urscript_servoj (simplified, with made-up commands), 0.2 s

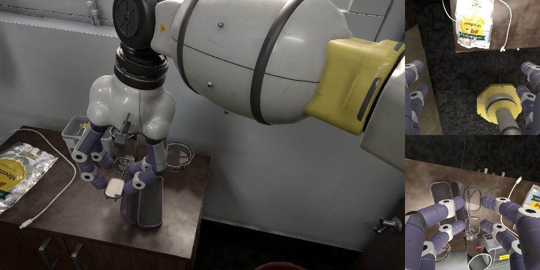R joints 115 30 -101 82 -67 78 136, 837 -156 115, -2 24 -97, -5 97 25, 33, tips 29 -29 234, 29 30 235, -29 29 235, -29 -30 234. L joints 125 29 -94 87 -70 98 -44, 769 194 278, 0 0 -100, -21 -98 0, 202, tips 29 117 235, 29 -117 235, -29 -117 235, -29 117 235. Torso joints 185. Camera 409 -320 575, 78 -1 -62, 4 -100 7
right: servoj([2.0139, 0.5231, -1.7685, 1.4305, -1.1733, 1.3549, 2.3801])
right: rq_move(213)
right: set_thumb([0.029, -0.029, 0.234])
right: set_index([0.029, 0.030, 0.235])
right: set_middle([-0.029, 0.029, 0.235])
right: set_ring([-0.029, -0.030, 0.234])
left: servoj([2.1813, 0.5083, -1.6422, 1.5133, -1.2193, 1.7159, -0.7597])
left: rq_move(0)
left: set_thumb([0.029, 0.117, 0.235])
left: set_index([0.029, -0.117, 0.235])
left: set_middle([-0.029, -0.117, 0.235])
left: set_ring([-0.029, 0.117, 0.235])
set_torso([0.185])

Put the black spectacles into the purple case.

right: servoj([1.9534, 0.6294, -1.7303, 1.4088, -1.1129, 1.3229, 2.1898])
right: rq_move(232)
right: set_thumb([0.030, -0.025, 0.233])
right: set_index([0.029, 0.025, 0.233])
right: set_middle([-0.029, 0.024, 0.233])
right: set_ring([-0.029, -0.025, 0.233])
left: servoj([2.1822, 0.5051, -1.6425, 1.5089, -1.2172, 1.7203, -0.7610])
